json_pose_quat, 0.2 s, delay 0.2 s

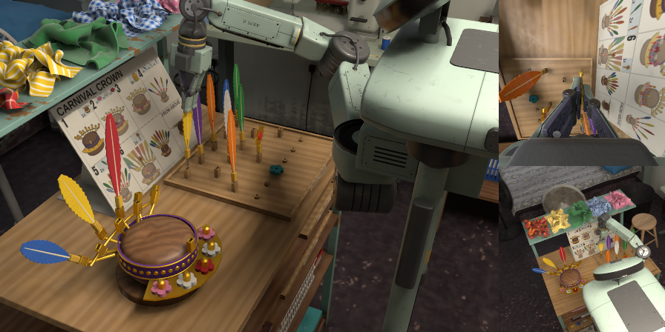R 709 -162 232, 8 9 -99, 100 -1 8, 1. Base. Camera 54 896 874, 35 -76 -56, -91 -42 1
{"arm": {"position": [0.709, -0.162, 0.232], "rotation": [0.005, -0.707, -0.704, -0.059], "gripper": 0.001}, "base": [0.000, 0.000, 0.000]}

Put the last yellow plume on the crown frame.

{"arm": {"position": [0.655, -0.143, 0.272], "rotation": [0.042, -0.707, -0.700, -0.093], "gripper": 0.000}}
